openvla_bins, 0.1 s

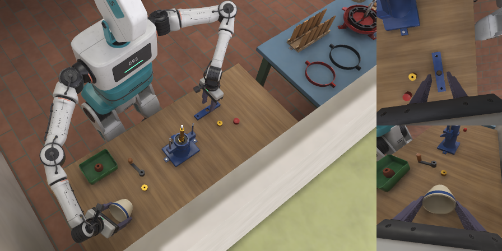R -298 376 1493, 33 -4 94, 81 52 -26, 99. L 103 -104 1776, -5 49 87, -61 -70 36, 49. Base. Camera 1546, 4 -49 -87

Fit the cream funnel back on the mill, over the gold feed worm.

128 128 128 128 128 128 178 128 128 128 128 128 128 98 128 128 128
